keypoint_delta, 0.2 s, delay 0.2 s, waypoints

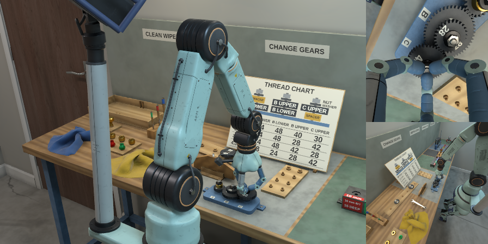R 156 809 1242, 0 100 0, 49 0 87, 8, tips 0 -12 132, 10 6 133, -10 6 133. Base. Camera 863, -3 40 91, 100 7 0

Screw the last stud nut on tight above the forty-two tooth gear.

R500501499494500520506500480t500505497i492494493m509495493 B499500500
